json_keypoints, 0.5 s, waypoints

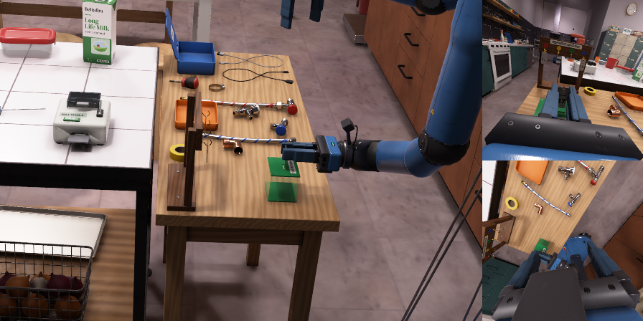R 633 79 370, 0 0 -100, 0 -100 0, 94. L 482 243 117, 64 77 0, 77 -64 -1, 20. Camera -624 1526 1006, 61 -63 -48, -68 -73 9
{"right": {"points": [633.1, 78.5, 490.0, 633.4, 135.7, 370.1, 633.4, 21.7, 370.0]}, "left": {"points": [405.3, 150.7, 116.7, 497.2, 230.3, 116.9, 466.8, 255.6, 117.1]}}

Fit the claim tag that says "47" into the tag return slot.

{"right": {"points": [633.2, 78.5, 490.0, 633.6, 135.7, 370.1, 633.6, 21.7, 369.9]}, "left": {"points": [405.7, 150.2, 108.8, 495.3, 231.7, 109.0, 469.5, 253.2, 109.2]}}
